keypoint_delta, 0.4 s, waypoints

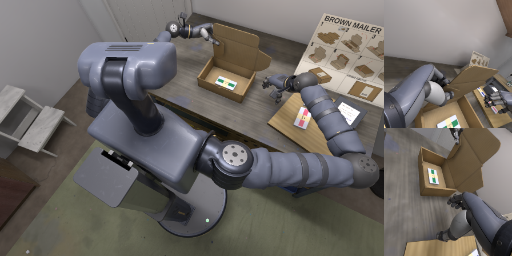R 268 808 530, 0 100 0, -38 0 92, 80, tips 15 -1 124, 21 94 125, 4 94 125, -12 95 122, -28 95 107. L 53 726 792, 73 38 -57, -62 2 -79, 2, tips 13 -31 124, 20 -49 125, 2 -49 125, -13 -50 120, -27 -49 109. Base. Camera 1722, -10 90 42, 99 11 0

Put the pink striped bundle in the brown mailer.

R567501456530500511471501486t500500500i500500500m500500500r500500500l500500500 L500503501502500502497501495t500474490i500513494m503511494r500500500l500500500 B500500500
